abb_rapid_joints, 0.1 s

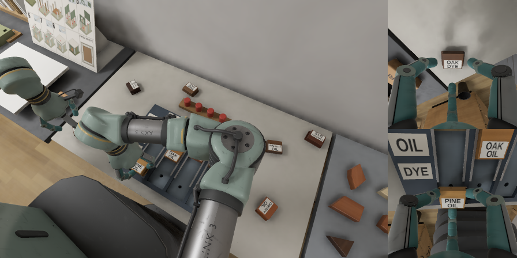R joints 85 -9 -97 109 -130 109 17, 295 112 58, 1 -7 -100, -41 -91 6, 46, tips 0 -34 147, 30 18 147, -20 12 144. L joints 99 92 -112 137 -130 97 -72, 273 410 58, 0 0 -100, 4 -100 0, 67, tips 0 42 146, 36 -21 147, -36 -21 147. Torso joints 389. Base. Camera 253 -149 655, 37 28 -88, 58 -81 -2
T_ROB_R: MoveAbsJ [85.1,-8.6,-97.0,109.1,-130.1,108.6,17.4], vmax, fine, tool0;
T_ROB_R: g_MoveTo 45.5;
T_ROB_R: Set_thumb [0.0,-33.6,146.9];
T_ROB_R: Set_index [30.3,18.5,146.7];
T_ROB_R: Set_middle [-19.9,11.9,144.3];
T_ROB_L: MoveAbsJ [98.7,91.8,-112.2,136.8,-129.9,97.2,-71.7], vmax, fine, tool0;
T_ROB_L: g_MoveTo 67.0;
T_ROB_L: Set_thumb [0.0,41.8,146.4];
T_ROB_L: Set_index [35.8,-20.7,146.6];
T_ROB_L: Set_middle [-35.6,-21.0,146.7];
Set_torso [389.4];
Set_base [0.0,0.0,0.0];

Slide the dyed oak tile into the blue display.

T_ROB_R: MoveAbsJ [85.1,-8.3,-97.0,109.3,-130.1,108.6,17.3], vmax, fine, tool0;
T_ROB_R: g_MoveTo 30.5;
T_ROB_R: Set_thumb [0.0,-20.6,143.3];
T_ROB_R: Set_index [17.9,3.4,141.2];
T_ROB_R: Set_middle [-16.9,9.1,142.7];
T_ROB_L: MoveAbsJ [98.7,91.6,-112.1,136.9,-129.7,97.2,-71.9], vmax, fine, tool0;
T_ROB_L: g_MoveTo 67.2;
T_ROB_L: Set_thumb [0.0,41.7,146.4];
T_ROB_L: Set_index [35.9,-20.7,147.0];
T_ROB_L: Set_middle [-35.8,-20.3,146.1];
